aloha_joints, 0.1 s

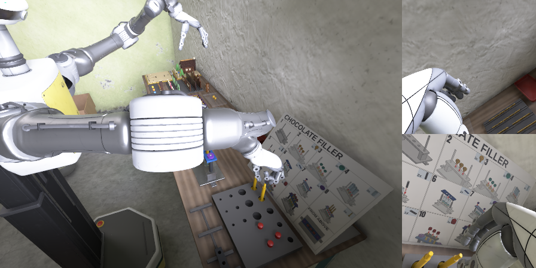R joints 93 61 -110 84 -114 52 -94, 717 -328 143, 0 0 -100, 89 -46 0, 22, tips 15 32 134, 26 70 136, 6 70 135, -11 43 71. L joints 80 65 -42 113 73 -97 60, 656 249 472, 0 0 -100, -100 0 0, 104, tips 9 10 133, 25 -112 135, 6 -113 135, -11 -113 131. Torso joints 744. Base. Camera 371 -698 697, 24 76 -60, 94 -33 -4
[1.388, 1.142, -0.736, 1.966, 1.277, -1.693, 1.040, 1.00, 0.009, 0.010, 0.133, 0.025, -0.112, 0.135, 0.006, -0.113, 0.135, -0.011, -0.113, 0.131, 1.628, 1.063, -1.912, 1.474, -1.984, 0.902, -1.649, 0.21, 0.015, 0.032, 0.134, 0.026, 0.070, 0.136, 0.006, 0.070, 0.135, -0.011, 0.043, 0.071, 0.744, 0.000, 0.000, 0.000]

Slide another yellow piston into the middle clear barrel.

[1.388, 1.142, -0.736, 1.966, 1.277, -1.693, 1.041, 1.00, 0.009, 0.010, 0.133, 0.025, -0.112, 0.135, 0.006, -0.113, 0.135, -0.011, -0.113, 0.131, 1.617, 1.056, -1.913, 1.460, -1.995, 0.896, -1.642, 0.21, 0.016, 0.031, 0.134, 0.026, 0.069, 0.136, 0.006, 0.070, 0.135, -0.011, 0.043, 0.071, 0.744, 0.000, 0.000, 0.000]
